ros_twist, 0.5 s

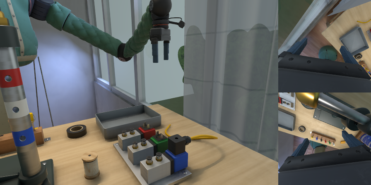R 657 -317 328, 0 0 -100, 0 -100 0, 110. L 786 276 214, 0 0 -100, 0 -100 0, 110. Camera 1074 -449 274, -47 84 -26, 88 48 -5

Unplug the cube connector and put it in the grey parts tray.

right_twist: {linear: {x: 0.000, y: -0.001, z: 0.001}, angular: {x: 0.00, y: 0.00, z: 0.00}}
right_gripper: {position: 0.110}
left_twist: {linear: {x: 0.004, y: -0.026, z: -0.004}, angular: {x: -0.02, y: -0.03, z: 0.04}}
left_gripper: {position: 0.102}
